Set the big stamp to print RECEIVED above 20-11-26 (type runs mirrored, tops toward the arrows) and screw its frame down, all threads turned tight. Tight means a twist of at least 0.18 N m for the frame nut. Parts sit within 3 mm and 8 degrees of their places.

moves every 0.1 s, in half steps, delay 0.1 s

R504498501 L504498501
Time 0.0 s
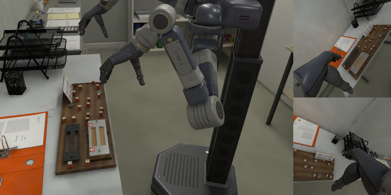C532 R444596535500600500402500519096t515488623i521606624m504606625r487607622l472604602e505557600 L485597432500600500598500481096t515512623i521394624m504394625r487393622l472396602e548609408

R503492503 L504492501
R501480503e499482497 L502478501e498480499
R502464501e498466499 L501464503e497466501
R504456501e498458499 L503456503e499458502
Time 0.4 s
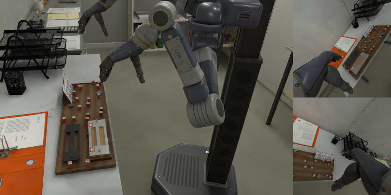C532 R443593535500600500402500519096t515488623i521606624m504606625r487607622l472604602e505555600 L485594432500600500598500481096t515512623i521394624m504394625r487393622l472396602e548607408

R504458501e500458500 L503458503e499460502
R503466503e500466500 L504466501e501468503
R501482503e500482500 L502482501
hold
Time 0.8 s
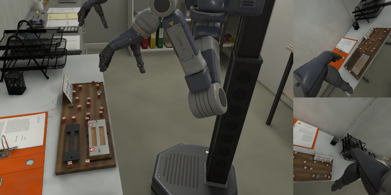C532 R444585535500600500402500519096t515488623i521606624m504606625r487607622l472604602e505546600 L485586432500600500598500481096t515512623i521394624m504394625r487393622l472396602e548599408

hold
hold
hold
hold
R504498501 L503498503 B501501504
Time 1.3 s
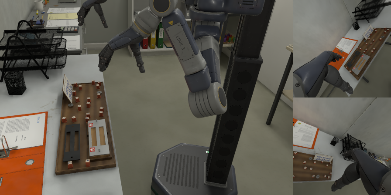C532 R443585535500600500402500519096t515488623i521606624m504606625r487607622l472604602e505545600 L485586432500600500598500481096t515512623i521394624m504394625r487393622l472396602e548598408

B504504513
B508507524
B512510535
B515513544
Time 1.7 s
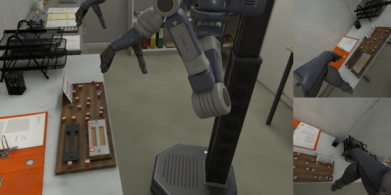C532 R442584529500600500401500515096t515488623i521606624m504606625r487607622l472604602e500545596 L487585428500600500599500485096t515512623i521394624m504394625r487393622l472396602e551598405

B518516553
B520518561
B522520567
B523522572
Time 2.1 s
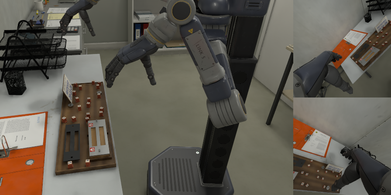C532 R433585500500600500400500499096t515488623i521606624m504606625r487607622l472604602e481545576 L494586408500600500600500501096t515512623i521394624m504394625r487393622l472396602e561598396

B524523575
B525524577
B525524578
B524523576
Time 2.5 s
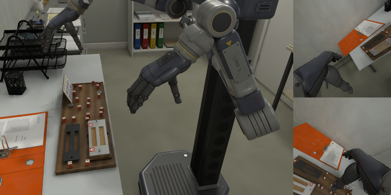C532 R430585458500600500403500476096t515488623i521606624m504606625r487607622l472604602e460545543 L511586382500600500597500524096t515512623i521394624m504394625r487393622l472396602e579598386

B523522573
B522521569
R502498506 B521519563
B519517556
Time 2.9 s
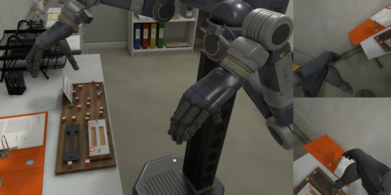C532 R437585417500600500411500455096t515488623i521606624m504606625r487607622l472604602e447545506 L533586360500600500589500545096t515512623i521394624m504394625r487393622l472396602e598598380

B516514548
B512511538
B509508528
B506505518
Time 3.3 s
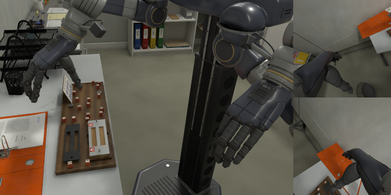C532 R447585390500600501418500442096t515488623i521606624m504606625r487607622l472604602e442545481 L550586349500600501582500558096t515512623i521394624m504394625r487393622l472396602e611598378

hold
hold
hold
hold
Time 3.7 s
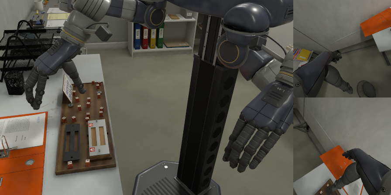C532 R449585386500600500420500440096t515488623i521606624m504606625r487607622l472604602e442545475 L554586347500600500580500560096t515512623i521394624m504394625r487393622l472396602e614598378

hold
hold
hold
hold
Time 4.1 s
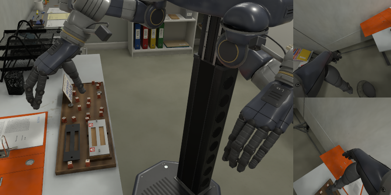C532 R449585386500600500420500440096t515488623i521606624m504606625r487607622l472604602e442545475 L554586347500600500580500560096t515512623i521394624m504394625r487393622l472396602e614598378

hold
E492501
E470503
E438506
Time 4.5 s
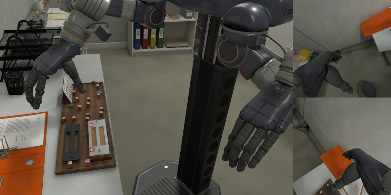C532 R449585386500600500420500440096t515488623i521606624m504606625r487607622l472604602e442545475 L554586348500600500580500560096t515512623i521394624m504394625r487393622l472396602e614598378

E405509
E381512
E370513
E374513
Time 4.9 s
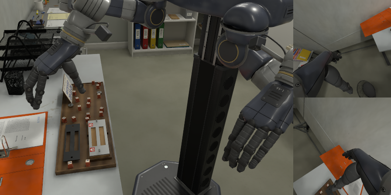C532 R449585386500600500420500440096t515488623i521606624m504606625r487607622l472604602e442545475 L554586347500600500580500560096t515512623i521394624m504394625r487393622l472396602e614598378

E392511
E424508
hold
hold
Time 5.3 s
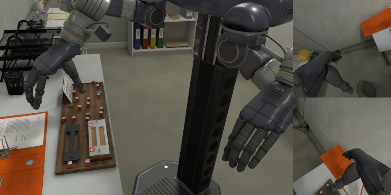C532 R449585386500600500420500440096t515488623i521606624m504606625r487607622l472604602e442545475 L554586347500600500580500560096t515512623i521394624m504394625r487393622l472396602e614598378

hold
hold
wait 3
Rm500499500
Ri498500500m500488501r500494501l500499500
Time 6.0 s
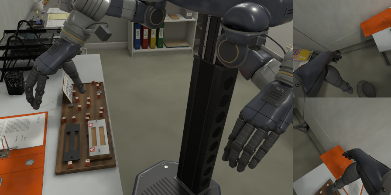C532 R449585386500600500420500440096t515488623i521606624m504606625r487607622l472604602e442545475 L554586347500600500580500560096t515512623i521394624m504394625r487393622l472396602e614598378

Ri496500500m500457488r500467498l502482507
Ri495500500m502442464r502438474l505451500
Rm502455454r502444453l507437475
Ri498500500m502479464r503468451l505454452
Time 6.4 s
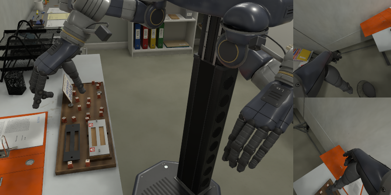C532 R449585386500600500420500440077t515488623i517605624m504554603r487557610l474570608e442545475 L554586347500600500580500560096t515512623i521394624m504394625r487393622l472396602e614598378

Rm501495484r502492471l503482460
Rm500498493r500499490l501500479
Rm500499496l501500496
R499502510500496500500t500507501i499493501m500500497r500501496l500501497
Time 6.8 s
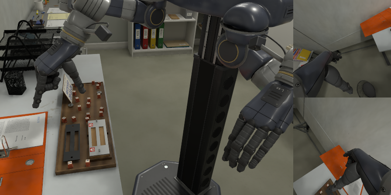C532 R449585386500600500420500440072t515488623i516605624m506544577r490540570l479538562e442545475 L554586347500600500580500560096t515512623i521394624m504394625r487393622l472396602e614598378

R496510524500486500500t500512501i499489501
R491524545500470500500t500513501i500488501l500501498
R484540572500450500500t500513500i500487500
R480552596500436498500t500513500i500487500e450554630
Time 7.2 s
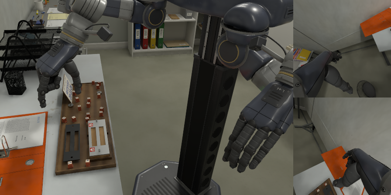C532 R448589392500600501432500427053t515500624i515593625m506544574r490540566l478539560e438548482 L554586347500600500580500560096t515512623i521394624m504394625r487393622l472396602e614598378

R479558606500430498500t500513500i500487500e462564647
R480558609498426500500t500513500i500487500
R480558609498424500500t500511500i500488500
R479558608500424498500t500509500i500488500
